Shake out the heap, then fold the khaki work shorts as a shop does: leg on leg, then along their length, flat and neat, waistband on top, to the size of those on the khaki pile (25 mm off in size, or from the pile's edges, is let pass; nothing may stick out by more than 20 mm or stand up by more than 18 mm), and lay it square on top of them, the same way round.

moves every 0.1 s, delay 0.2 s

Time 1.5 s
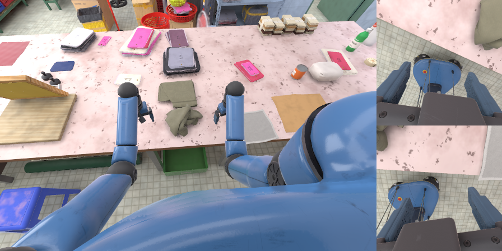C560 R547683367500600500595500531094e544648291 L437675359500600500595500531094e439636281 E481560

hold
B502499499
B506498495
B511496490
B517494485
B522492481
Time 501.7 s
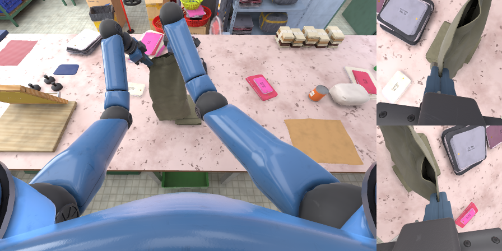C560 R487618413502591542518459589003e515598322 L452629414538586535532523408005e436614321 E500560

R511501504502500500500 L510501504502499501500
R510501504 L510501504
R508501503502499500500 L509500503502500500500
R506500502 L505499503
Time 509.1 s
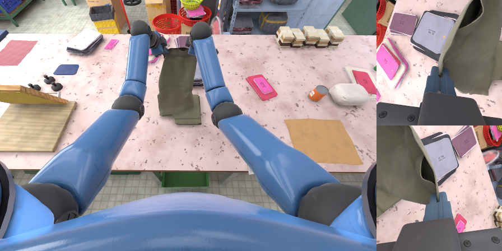C560 R504625432493575566530439573003e528608321 L468630437528577557522553418005e447605326 E500560

hold
hold
hold
hold
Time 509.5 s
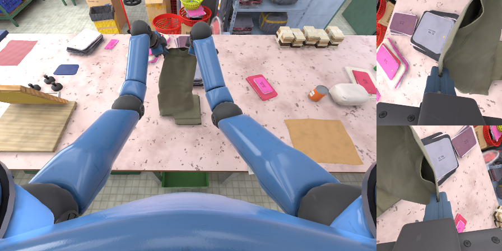C560 R504625432493575566530439573003e528608321 L468630437528577557522553418005e447605326 E500560

hold
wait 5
R500498498501501500500
R500498496501502500500 L501498498501501500500
R500498494500503500500 L501497498501503500500
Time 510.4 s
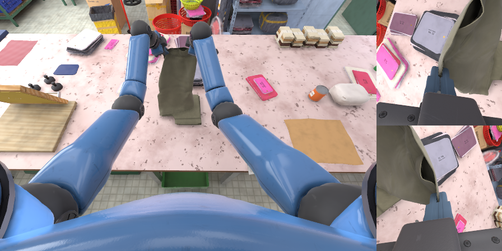C560 R504625432493575566530439573003e528609320 L468630437528577557522553418005e447605326 E500560

R500497493500503500500 L501497498500504500500
R500497492500504499500 L500497498500504500500
R500498492500504499500 L501498498501504500500
R499498493500504500500 L501498498501504500500
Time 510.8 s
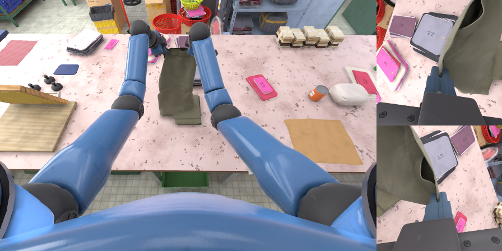C560 R504624429496575566533438572003e527610319 L469629437531577556518553417005e446605327 E500560

R500499494500505500500 L500498498500504499500
R500499495500504500500 L500499498500504499500
R500500496501503500500 L501500498501503500500
R500503497 L501503499501502501500
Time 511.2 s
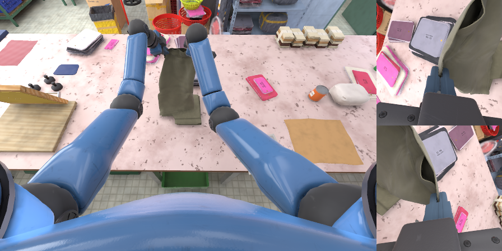C560 R504624427500575566537438570003e526611318 L469629436534577554514553416005e445604327 E500560

R501506497501501500500 L501505499501502500500
R501507498502501500500 L501505499502501500500
R500506499 L500505499502500500500
R500505500502500500500 L500505500503499500500
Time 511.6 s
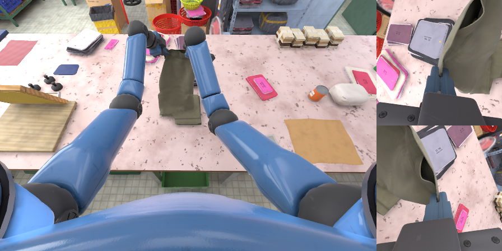C560 R504626426502574567539437568003e526614316 L469631436536576554511554416005e445606326 E500560

R500505500503499500500 L500504500503499500500
R501505501503498500500 L501504500503499499500
R501505502503498499500 L501504501503499499500
R501505503503499499500 L500504502503499500500
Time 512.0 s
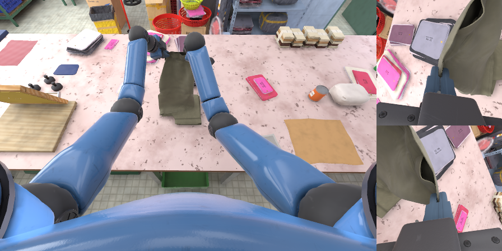C560 R504629426502572570538435566003e527617314 L469633436536574557513557419005e445609324 E500560

R501504503502499500500 L500504501502499500500
R500502503 L500503501
R500501502501500500500 L500501501502499500500
hold
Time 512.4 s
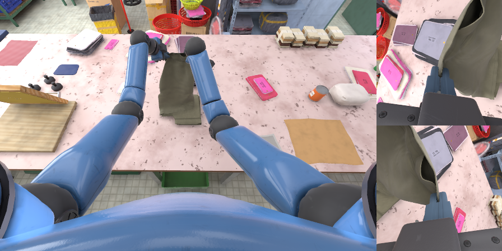C560 R505631428501570572536433565003e527617314 L469636437535572560514559421005e445610324 E500560

hold
hold
hold
hold
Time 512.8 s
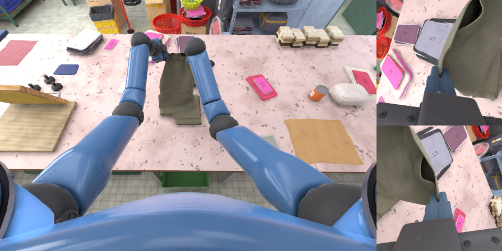C560 R504631428501569572536432564003e527617314 L469636437535571561515560421005e445611323 E500560

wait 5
R500497498500499500500 L499497498499500499500
R499495497498499499500 L498496496498500499500
R497492497497499499500 L497493494497499500500
R496490496496499499500 L496492492496499500500
R496488495494498499500 L495490491495499499500
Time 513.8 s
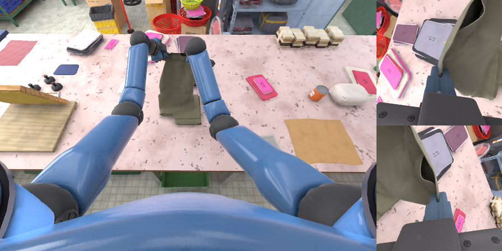C560 R504630427501571571535434566003e526616315 L469635436535573559516558420005e445610324 E500560

R495486494493498500500 L495489490494498499500
R494486494493498500500 L495488490493498499500
R494486494493498499500 L494488490493498499500
R494486494494498499500 L494488490493498499500
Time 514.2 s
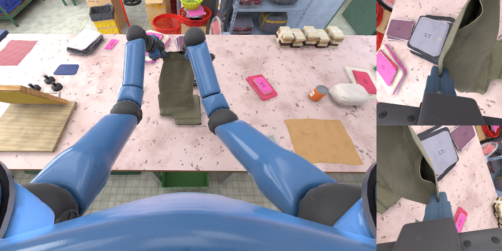C560 R502625426499577564533440573003e525610318 L467631433534577554518551416005e444608325 E500560

R494486494494498499500 L494489490493498499500
R494486493493498499500 L493489491494499499500
R493485493493499499500 L493488491494499499500
R493485493494499499500 L494487490494499499500
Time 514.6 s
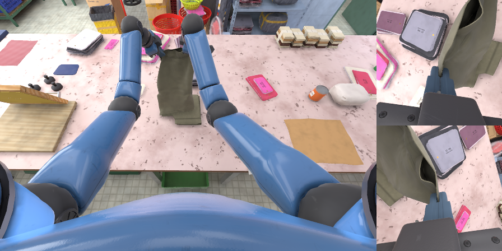C560 R499619423499583556530447579003e523603322 L464626429534582546522541411005e442605326 E500560

R493484493495499498500 L494487489494499498500
R494484493495499498500 L494487490495499498500
R493483493495499499500 L494486490495500498500
R493484493495500499500 L493487490494500498500
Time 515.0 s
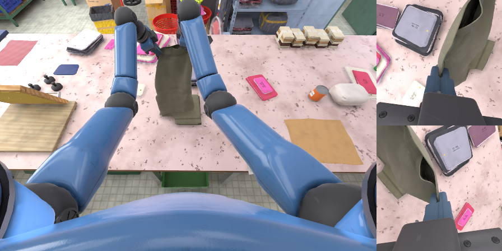C560 R496613421500587549527453584003e520596325 L461621425535585540524533409005e441603328 E500560

R492486493494500498500 L493489491494499498500
R491489494494499498500 L492491492495499498500
R490491495495499498500 L490493494495500499500
R489493495497500499500 L489495495496500499500
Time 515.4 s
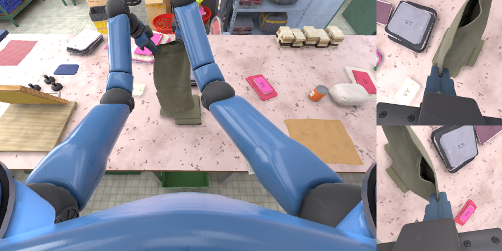C560 R493606418502591541526460588003e517587327 L458616421537587533526525407005e438599329 E500560

R488495496498500499500 L488496496498500499500
R486497497 L486498496499500499500
R484496497 L485498496499500499500
R485498497499500500500 L485498497
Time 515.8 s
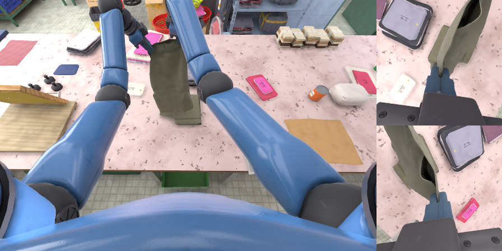C560 R488604417503593537525464590003e515582327 L453615419538588529526520406005e436598330 E500560

R487498497 L487499498499500499500
R489498498500500499500 L490499499
R493499499 L493499499
R497499499 L497499499
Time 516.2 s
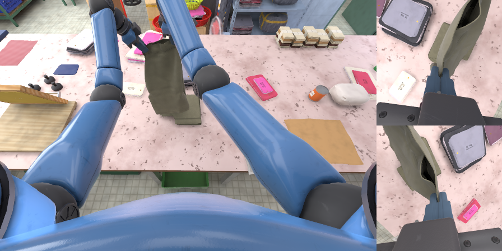C560 R481604416504593536525464590003e511576327 L446614419539588528526519405005e432597330 E500560

R500499499
hold
hold
hold
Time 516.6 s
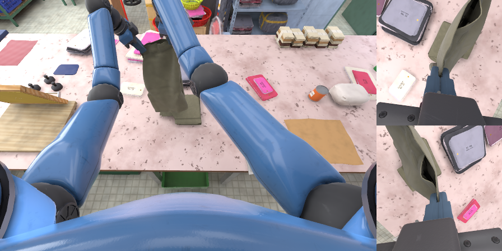C560 R480604416504593536524464590003e510575326 L445614419539588528526519405005e431597330 E500560

hold
hold
hold
hold
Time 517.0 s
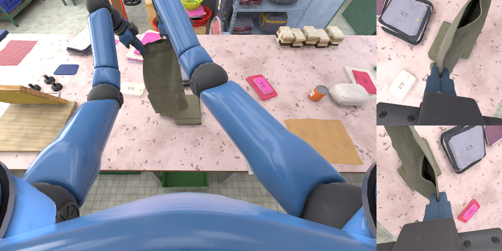C560 R480604416504593536524464590003e510575326 L445614419539588528526519405005e431597330 E500560

hold
hold
hold
hold
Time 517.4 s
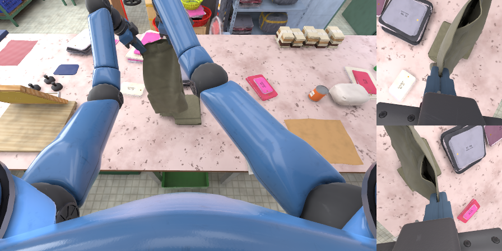C560 R480604416504593536524464590003e510575326 L445614419539588528526519405005e431597330 E500560

hold
hold
hold
hold
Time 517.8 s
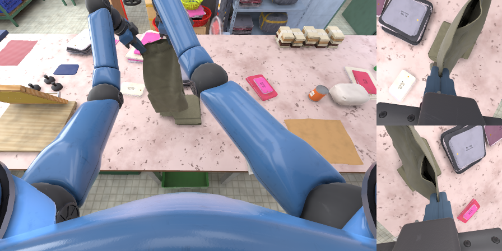C560 R480604416504593536524464590003e510575326 L445614419539588528526519405005e431597330 E500560

hold
hold
hold
hold
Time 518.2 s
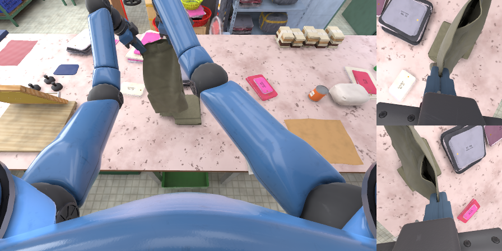C560 R480604416504593536524464590003e510575326 L445614419539588528526519405005e431597330 E500560

hold
hold
hold
hold
hold
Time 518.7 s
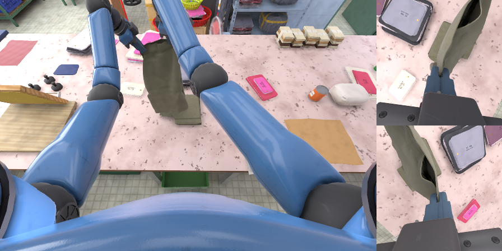C560 R480604416504593536524464590003e510575326 L445614419539588528526519405005e431597330 E500560

hold
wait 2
R500501499 L500501499
R500502500 L500502499
R500504500 L500504499
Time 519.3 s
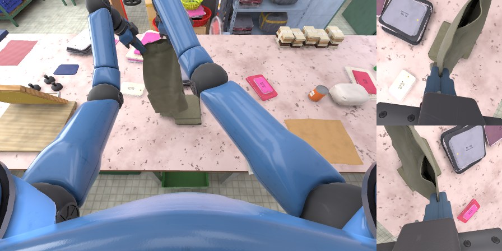C560 R480604416504593536524464590003e510575326 L445614419539588528526519405005e431597330 E500560

R500506499 L500506499
R501508499 L500508500501500500500
R501508500501500500500 L501508500
R501508500 L501508500
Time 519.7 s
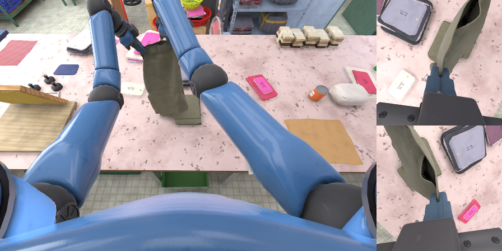C560 R480606416504593536524464590003e510577326 L445617418539588528526519405005e431599329 E500560

R501508499501500500500 L501508500501500500500
R502507500501499500500 L502507500
R504507500502499500500 L504506500501499499500
R506506500 L506506500502499499500
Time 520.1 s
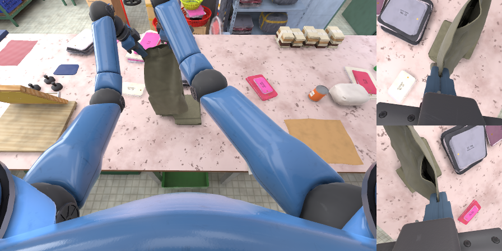C560 R480610416504593538524463590003e511581325 L445621419539587530526520406005e432601328 E500560

R507506501502500500500 L507506500502500500500
R508506501 L508506501502500500500
R508506501501499500500 L508506502
R508506501502499500500 L507506501501499500500
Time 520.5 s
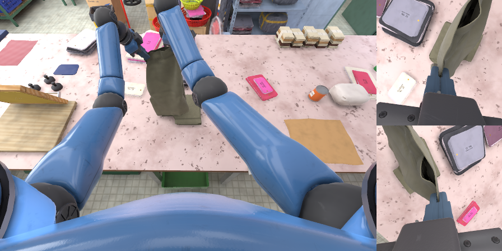C560 R483614417504592540524460589003e512587325 L448624419539586532527523406005e433604327 E500560

R507505501 L507506501502499500500
R507506501502500499500 L507506502502500500500
R506505501503500499500 L507505502502500499500
R506506502503500500500 L506505502502500499500
